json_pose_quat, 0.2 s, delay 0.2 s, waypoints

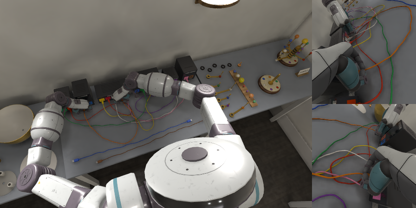R 730 70 36, 4 -15 -99, 9 98 -15, 0, tips 24 48 132, 28 68 136, 8 55 87. L 730 347 36, 5 7 -100, -9 99 7, 0, tips 24 -48 133, 28 -68 135, 9 -54 87. Base. Camera 52 148 1269, 42 -21 -88, -33 -94 7
{"right": {"position": [0.730, 0.070, 0.036], "rotation": [0.024, 0.044, 0.996, -0.076], "gripper": 0.000, "thumb": [0.024, 0.048, 0.132], "index": [0.028, 0.068, 0.136], "middle": [0.008, 0.055, 0.087]}, "left": {"position": [0.730, 0.347, 0.036], "rotation": [0.026, -0.047, 0.998, 0.035], "gripper": 0.000, "thumb": [0.024, -0.048, 0.133], "index": [0.028, -0.068, 0.135], "middle": [0.009, -0.054, 0.087]}, "base": [0.000, 0.000, 0.000]}

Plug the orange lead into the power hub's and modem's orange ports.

{"right": {"position": [0.732, 0.073, 0.033], "rotation": [0.027, 0.043, 0.996, -0.075], "thumb": [0.025, 0.051, 0.131], "index": [0.029, 0.065, 0.134]}, "left": {"position": [0.731, 0.347, 0.034], "rotation": [0.026, -0.046, 0.998, 0.037], "thumb": [0.025, -0.050, 0.132], "index": [0.028, -0.066, 0.134], "middle": [0.009, -0.054, 0.086]}}
